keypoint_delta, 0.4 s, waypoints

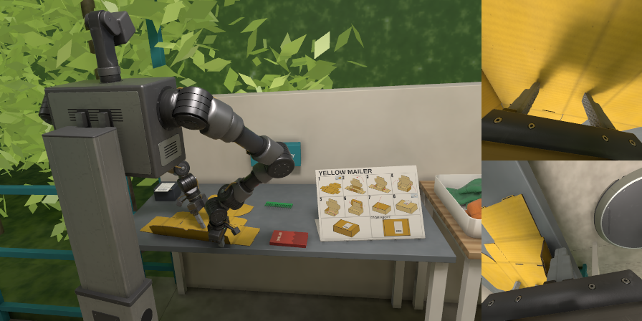R -141 816 1334, 0 93 36, -36 34 -87, 0. L -221 827 1555, 37 92 -14, 36 0 93, 80. Base. Camera 1624, -2 33 95, 100 8 0

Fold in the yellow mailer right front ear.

R502502504500499503497501495 L500510501500500504496500496 B500500500
